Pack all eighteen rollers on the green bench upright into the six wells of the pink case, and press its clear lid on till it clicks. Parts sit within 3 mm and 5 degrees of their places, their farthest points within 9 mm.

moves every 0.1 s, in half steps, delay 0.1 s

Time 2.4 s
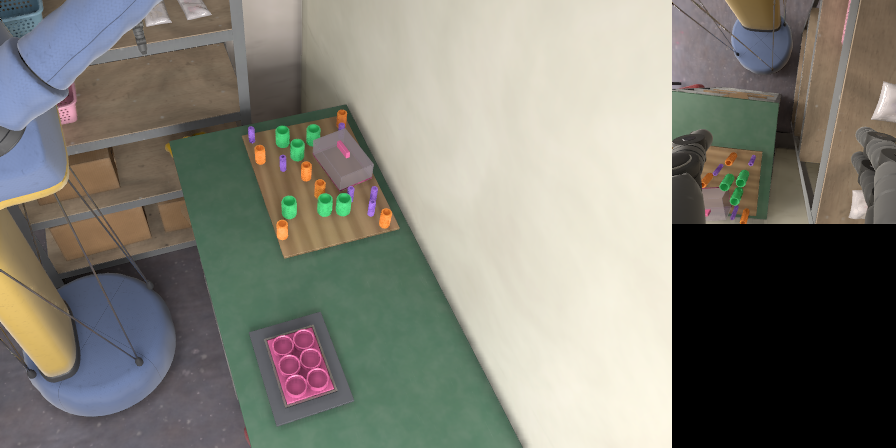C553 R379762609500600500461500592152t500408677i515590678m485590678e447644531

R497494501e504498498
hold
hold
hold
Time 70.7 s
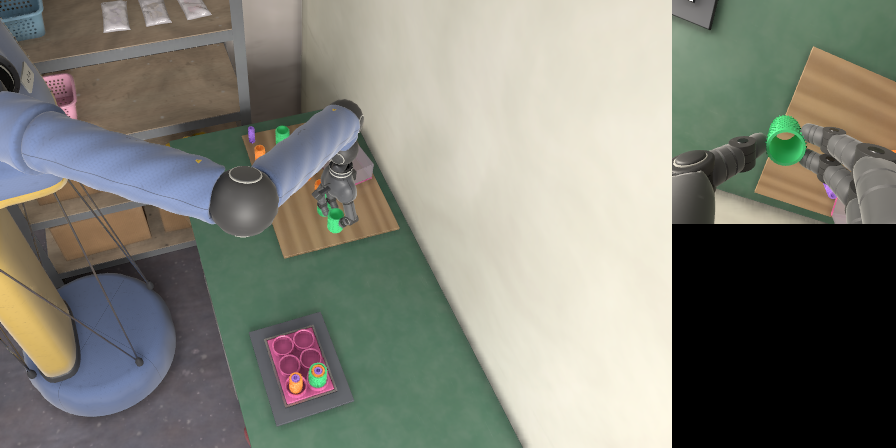C553 R519832502500600500437500578033t500472676i515527678m485527678e469705412

R476494397500486500500t500517495i500485496m500488497
R476494397500486500500t500515495i500486496m500489497
R476496397499488502500t500516495i500485496m500488497
R476496397497488501500t500519494i500483495m500486496
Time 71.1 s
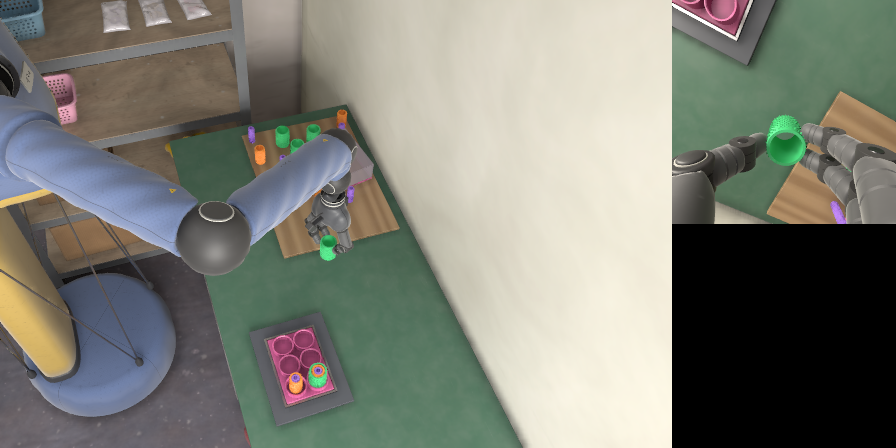C553 R515831479500600501429500570033t500472676i515527678m485527678e458705392

R476494397498486499500e447500429
R476494397500486500500t500520493m500485495
R477492399500488500500t500522492i500481494m500484495
R478494398500488500500
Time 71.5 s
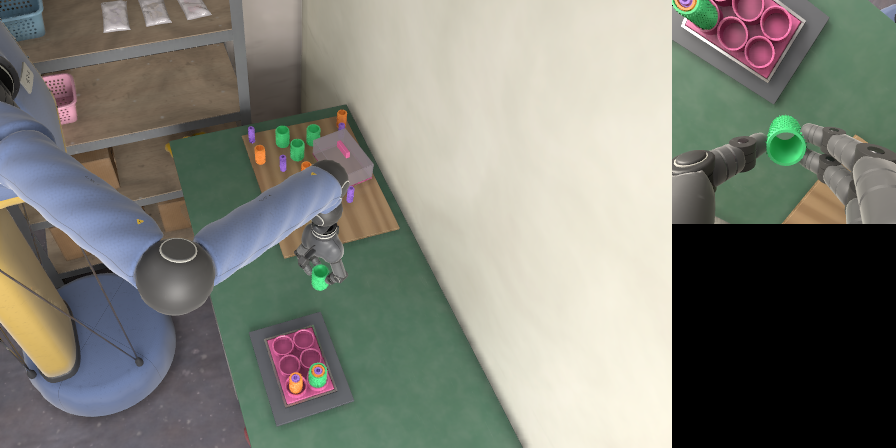C553 R510831456500600501422500563033t500472676i515527678m485527678e445706375

R478494398499486502500
R476494397497486501500
R476494397498488499500
R476494397498486499500
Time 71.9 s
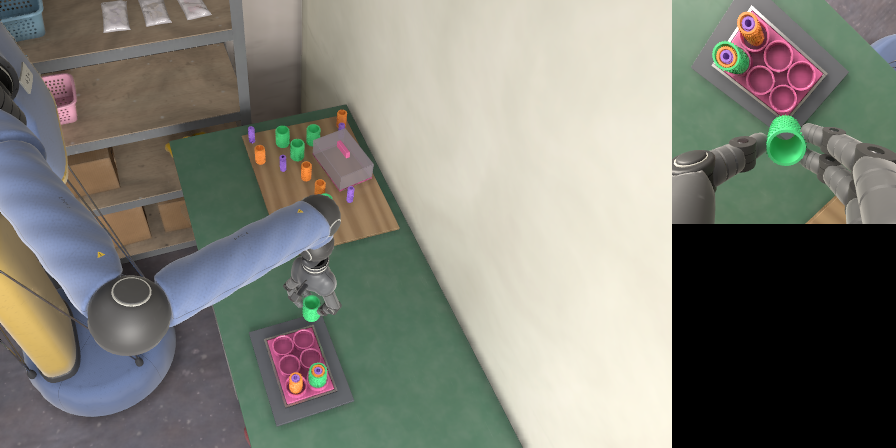C553 R505830432500600500416500554033t500472676i515527678m485527678e429709360

R476494397498484499500
R477496402500484500500
R480500413499486502500
R483506427497490501500
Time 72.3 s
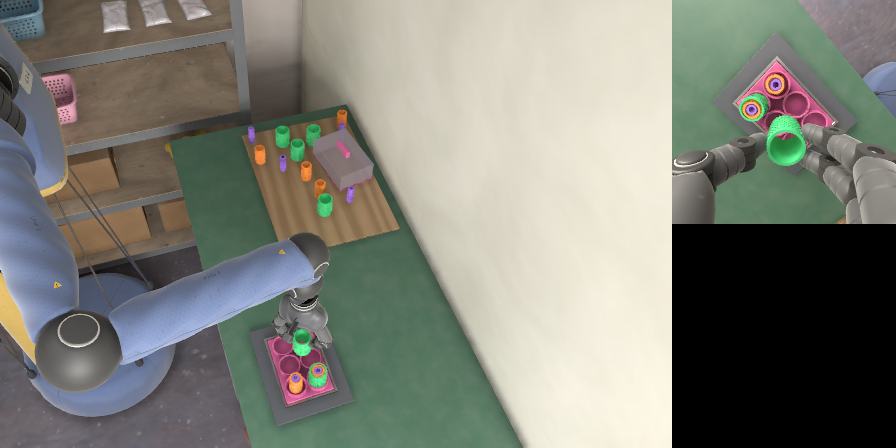C553 R501830410500600501410500544033t500472676i515527678m485527678e415713350

R489514449498496499500
R490518466t500516495i500485496m500488496
R493512484t500515495i500486496
hold
